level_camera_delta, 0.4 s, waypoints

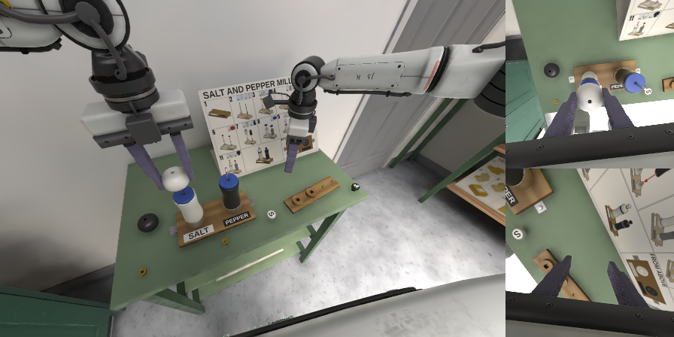R 122 383 404, 0 100 0, 23 0 97, 72. L -163 271 231, 0 100 0, 91 0 41, 48. Base. Camera 469, 0 72 69, 100 0 0

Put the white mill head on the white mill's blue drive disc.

R500499499 L500534500500500500494 B500500500
